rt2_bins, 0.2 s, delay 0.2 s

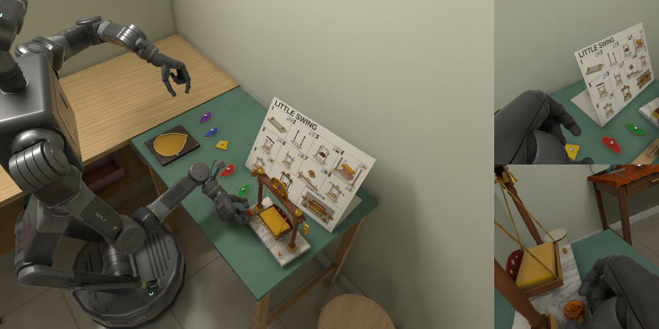R 516 -294 45, 77 -26 -58, -30 -95 2, 18, tips 17 24 107, 17 70 108, 7 44 74, -10 40 66, -21 39 60. L 418 95 314, -1 -57 -82, -100 3 -1, 16, tips 15 -25 125, 15 -69 125, 6 -43 74, -10 -40 66, -22 -39 59. Base. Camera 257 -896 1110, 24 59 -77, 92 -38 0

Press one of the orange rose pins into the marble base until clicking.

0 130 128 131 128 128 128 206 128 128 128 128 128 128 128 128 128 128 128 128 128 128 128 128 128 128 128 128 128 212 128 128 128 128 128 128 128 128 128 128 128 128 128 128 128 128 128 128
